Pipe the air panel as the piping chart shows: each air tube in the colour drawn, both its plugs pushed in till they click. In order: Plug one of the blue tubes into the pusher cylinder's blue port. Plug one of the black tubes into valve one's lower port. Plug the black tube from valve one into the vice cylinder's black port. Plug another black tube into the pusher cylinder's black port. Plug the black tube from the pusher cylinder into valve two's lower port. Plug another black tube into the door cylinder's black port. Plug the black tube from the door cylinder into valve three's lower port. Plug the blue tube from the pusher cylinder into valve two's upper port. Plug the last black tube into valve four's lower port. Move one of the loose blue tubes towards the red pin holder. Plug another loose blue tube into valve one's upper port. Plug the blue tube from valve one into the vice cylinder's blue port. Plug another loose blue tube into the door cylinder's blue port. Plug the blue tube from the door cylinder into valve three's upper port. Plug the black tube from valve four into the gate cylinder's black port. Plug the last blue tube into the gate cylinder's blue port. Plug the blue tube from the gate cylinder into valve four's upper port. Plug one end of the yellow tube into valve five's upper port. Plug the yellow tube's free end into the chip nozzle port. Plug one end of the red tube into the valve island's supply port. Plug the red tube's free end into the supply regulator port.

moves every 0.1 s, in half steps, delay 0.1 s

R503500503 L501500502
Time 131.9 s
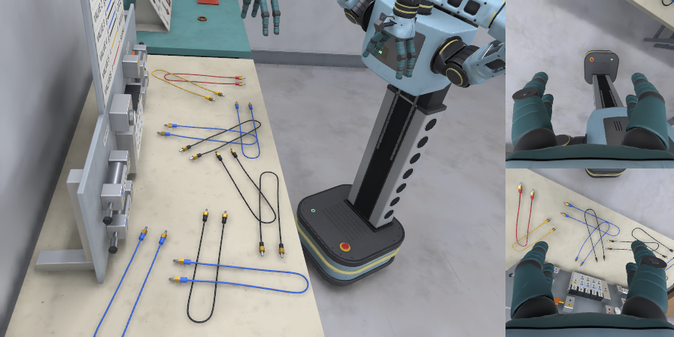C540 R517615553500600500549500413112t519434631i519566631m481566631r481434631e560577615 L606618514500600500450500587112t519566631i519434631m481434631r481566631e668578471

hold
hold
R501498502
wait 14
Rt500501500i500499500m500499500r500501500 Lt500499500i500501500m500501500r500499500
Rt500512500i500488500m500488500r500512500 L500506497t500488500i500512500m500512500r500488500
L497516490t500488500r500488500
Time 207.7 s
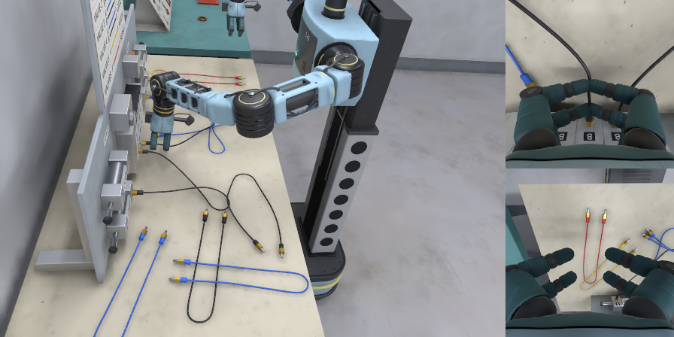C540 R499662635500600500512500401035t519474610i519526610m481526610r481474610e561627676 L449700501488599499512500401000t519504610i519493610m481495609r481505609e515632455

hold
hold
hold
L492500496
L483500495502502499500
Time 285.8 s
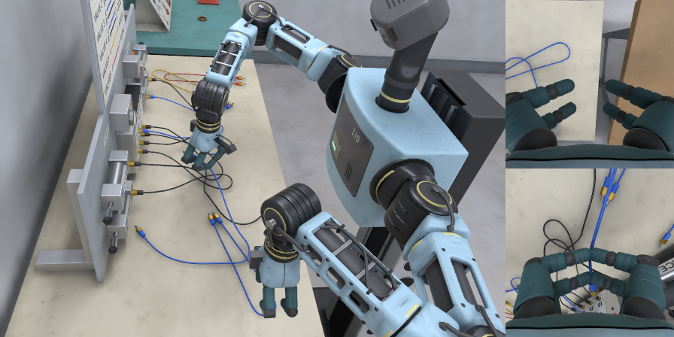C540 R485679465493600503447499415000t519496609i519506609m481506608r481496609e519607532 L525662354500600500512500401035t519526610i519474610m481474611r481526610e581618303

R489498630505418506500
R479500627504418505500
R464504618504422505500t500515485
R430514589504440505500
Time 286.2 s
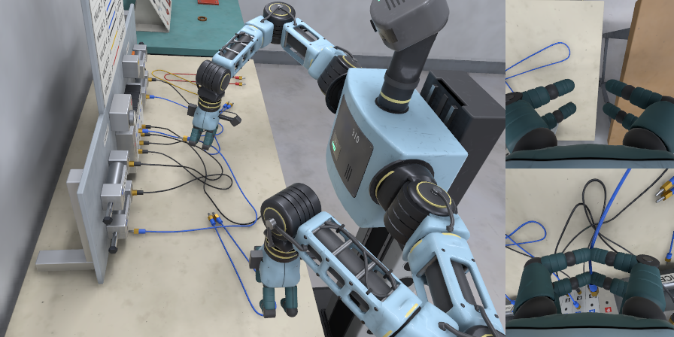C540 R481679486489599499493499400000t519496609i519506609m481506608r481496609e534612546 L525661354500600500512500401035t519526610i519474610m481474611r481526610e581618303

R400524554503460503500
R389534522501480502500e442492459
R399538502
R428536496
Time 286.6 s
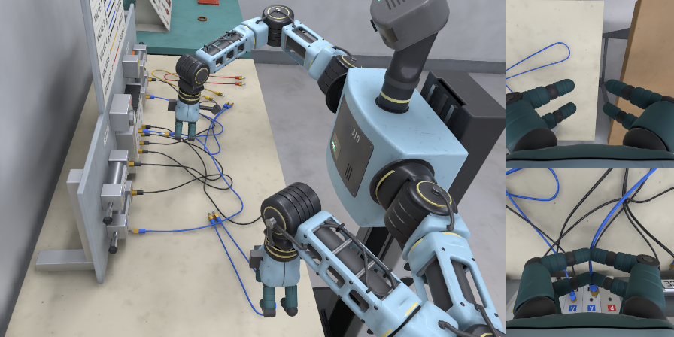C540 R464685493489599498511499401000t519496609i519506609m481506608r481497609e527612542 L525662354500600500512500401035t519526610i519474610m481474611r481526610e580618303

R456528497
R479516499
hold
hold
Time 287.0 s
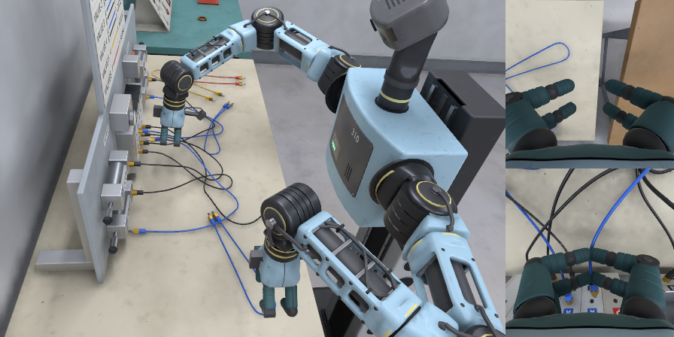C540 R458688492489599498511499401000t519496609i519506609m481506608r481497609e523613538 L525661354500600500512500401035t519526610i519474610m481474611r481526610e581618303

hold
R503500500501500502500
hold
R503498500
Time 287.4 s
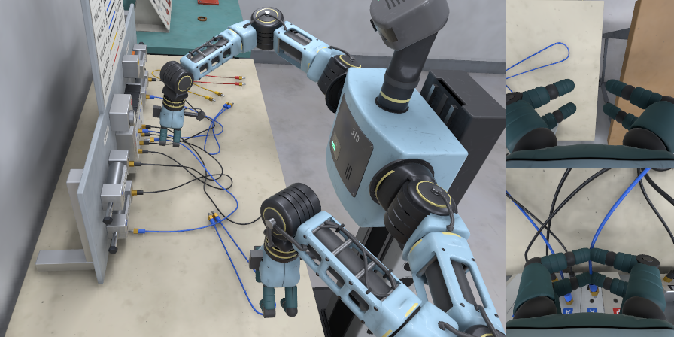C540 R458689492488599499511500401000t519496609i519506609m481506608r481497609e523613538 L525661354500600500512500401035t519526610i519474610m481474611r481526610e581618303

hold
R500498500
R493500501500506500500
R486502501500512497500
R480502501
